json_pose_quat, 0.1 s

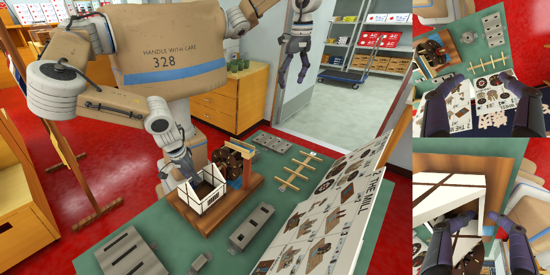R 298 -91 86, -8 27 -96, -96 -27 0, 23, tips 0 -20 146, 0 19 146. L 320 309 362, 0 0 -100, 0 100 0, 66, tips 0 42 146, 0 -41 146. Base. Camera 781 -278 597, -74 39 -55, 49 87 -4
{"right": {"position": [0.298, -0.091, 0.086], "rotation": [0.086, -0.788, 0.599, 0.115], "gripper": 0.023, "thumb": [0.000, -0.020, 0.146], "index": [0.000, 0.019, 0.146]}, "left": {"position": [0.320, 0.309, 0.362], "rotation": [0.001, -0.002, -1.000, 0.000], "gripper": 0.066, "thumb": [0.000, 0.042, 0.146], "index": [0.000, -0.041, 0.146]}, "base": [0.000, 0.000, 0.000]}

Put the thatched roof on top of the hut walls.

{"right": {"position": [0.298, -0.091, 0.092], "gripper": 0.024, "thumb": [0.000, -0.021, 0.146], "index": [0.000, 0.020, 0.147]}}
